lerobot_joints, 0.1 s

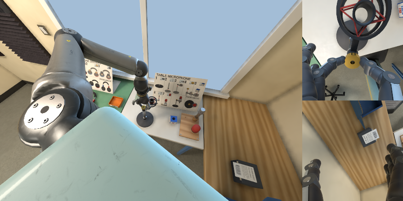R joints -3 129 -6 105 -69 35 21, 408 -535 473, 0 0 -100, 0 100 0, 126, tips 0 -75 145, 23 74 147, 0 74 147, -23 74 147. L joints 97 66 -121 127 -69 -11 -121, 370 318 207, -1 0 -100, 2 -100 0, 24, tips 0 22 144, 23 -78 145, 0 -20 146, -23 -78 145. Torso joints 883. Base. Head 38 55. Camera 112 45 819, 45 36 -82, 62 -78 0
{"right_j1.pos": -3.0, "right_j2.pos": 129.5, "right_j3.pos": -6.0, "right_j4.pos": 104.8, "right_j5.pos": -68.9, "right_j6.pos": 35.5, "right_j7.pos": 20.6, "right_grip.pos": 100, "right_thumb_x.pos": 0.0, "right_thumb_y.pos": -75.3, "right_thumb_z.pos": 145.1, "right_index_x.pos": 23.0, "right_index_y.pos": 73.6, "right_index_z.pos": 146.7, "right_middle_x.pos": 0.0, "right_middle_y.pos": 73.6, "right_middle_z.pos": 146.7, "right_ring_x.pos": -23.0, "right_ring_y.pos": 73.6, "right_ring_z.pos": 146.7, "left_j1.pos": 97.4, "left_j2.pos": 66.3, "left_j3.pos": -120.9, "left_j4.pos": 127.2, "left_j5.pos": -68.7, "left_j6.pos": -11.3, "left_j7.pos": -121.3, "left_grip.pos": 19, "left_thumb_x.pos": 0.0, "left_thumb_y.pos": 21.7, "left_thumb_z.pos": 144.3, "left_index_x.pos": 23.0, "left_index_y.pos": -77.7, "left_index_z.pos": 144.9, "left_middle_x.pos": 0.0, "left_middle_y.pos": -20.3, "left_middle_z.pos": 145.9, "left_ring_x.pos": -23.0, "left_ring_y.pos": -77.5, "left_ring_z.pos": 144.7, "t1.pos": 883.3, "forward.pos": 0.0, "left.pos": 0.0, "turn_left.pos": 0.0, "pan.pos": 38.3, "tilt.pos": 54.9}

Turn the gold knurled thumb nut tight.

{"right_j1.pos": -2.9, "right_j2.pos": 129.5, "right_j3.pos": -6.1, "right_j4.pos": 104.9, "right_j5.pos": -68.9, "right_j6.pos": 35.4, "right_j7.pos": 20.6, "right_grip.pos": 100, "right_thumb_x.pos": 0.0, "right_thumb_y.pos": -75.3, "right_thumb_z.pos": 145.1, "right_index_x.pos": 23.0, "right_index_y.pos": 73.6, "right_index_z.pos": 146.8, "right_middle_x.pos": 0.0, "right_middle_y.pos": 73.6, "right_middle_z.pos": 146.8, "right_ring_x.pos": -23.0, "right_ring_y.pos": 73.6, "right_ring_z.pos": 146.8, "left_j1.pos": 97.4, "left_j2.pos": 66.4, "left_j3.pos": -120.9, "left_j4.pos": 127.6, "left_j5.pos": -68.9, "left_j6.pos": -11.4, "left_j7.pos": -123.9, "left_grip.pos": 7, "left_thumb_x.pos": 0.0, "left_thumb_y.pos": -3.6, "left_thumb_z.pos": 133.3, "left_index_x.pos": 23.0, "left_index_y.pos": -77.3, "left_index_z.pos": 145.1, "left_middle_x.pos": 0.0, "left_middle_y.pos": 17.7, "left_middle_z.pos": 125.9, "left_ring_x.pos": -23.0, "left_ring_y.pos": -77.6, "left_ring_z.pos": 144.6, "t1.pos": 883.3, "forward.pos": 0.0, "left.pos": 0.1, "turn_left.pos": 0.0, "pan.pos": 38.1, "tilt.pos": 54.9}
